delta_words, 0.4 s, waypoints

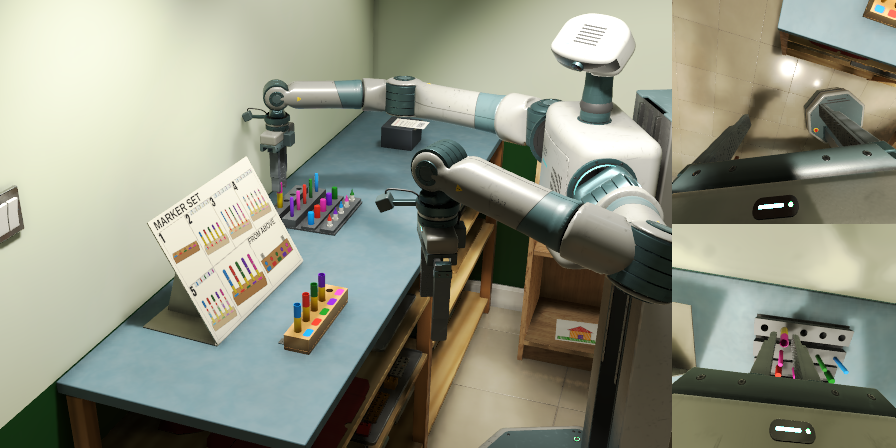R -161 941 2242, 0 100 0, 36 0 93, 28. L 159 754 1255, 0 100 0, -4 0 100, 128. Base. Camera 1836, 0 43 90, 100 0 0

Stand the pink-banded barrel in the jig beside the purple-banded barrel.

R right 1 down 7 tipaway 0 L right 0 tipaway 0
